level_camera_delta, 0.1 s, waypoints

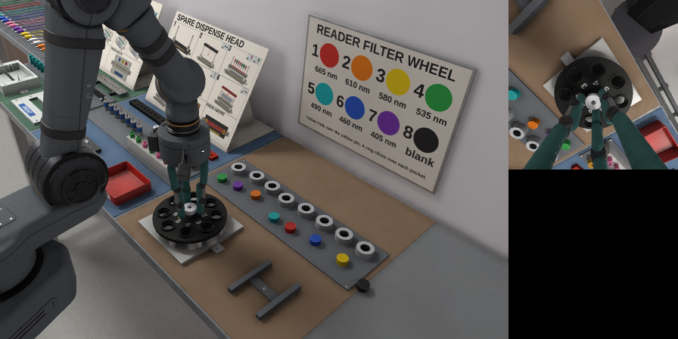R -122 647 754, 0 100 1, -66 1 -75, 32. Base. Camera 705, 2 59 81, 100 -3 0

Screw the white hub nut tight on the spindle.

R500500500500521500490 B500500500
